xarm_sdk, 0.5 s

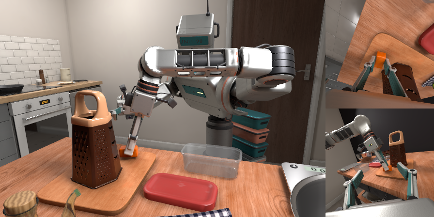R 647 247 107, 17 98 0, 98 -17 0, 115. L 704 403 50, 29 -12 -95, 38 92 0, 30. Camera 863 1011 315, -40 -89 -23, -91 41 -2
right.set_servo_cartesian([647.1, 247.1, 107.1, -17.3, -89.8, -82.7])
right.set_gripper_position(676)
left.set_servo_cartesian([704.0, 403.0, 50.4, -179.9, 18.4, 157.6])
left.set_gripper_position(175)

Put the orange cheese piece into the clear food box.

right.set_servo_cartesian([646.9, 246.9, 107.5, 13.1, -89.8, -113.0])
left.set_servo_cartesian([632.8, 456.9, 112.6, -180.1, 18.8, 149.0])
left.set_gripper_position(153)
